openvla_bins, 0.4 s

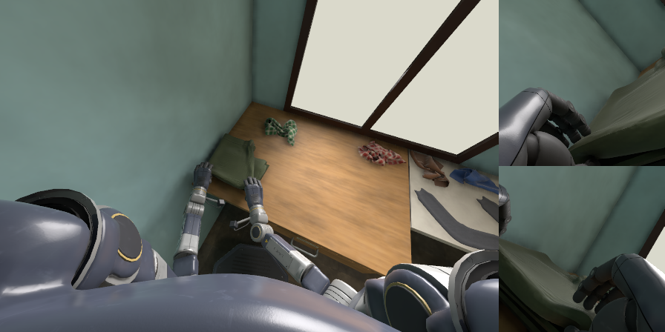R -14 96 791, -20 -23 95, -4 -97 -24, 27, tips 15 26 124, 21 68 126, 4 68 125, -12 68 122, -27 70 109. L -195 25 836, 1 -24 97, -8 97 24, 26, tips 16 -27 124, 21 -68 125, 4 -68 125, -13 -67 122, -28 -70 109. Base. Head 8 58. Camera 1538, 0 -53 -85

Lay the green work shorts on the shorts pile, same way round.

126 143 114 128 128 128 71 128 128 128 128 128 128 128 128 128 128 128 128 128 128 128 125 142 115 128 128 128 69 127 128 129 128 128 128 128 128 128 128 128 128 128 128 128 128 128 128 128 128
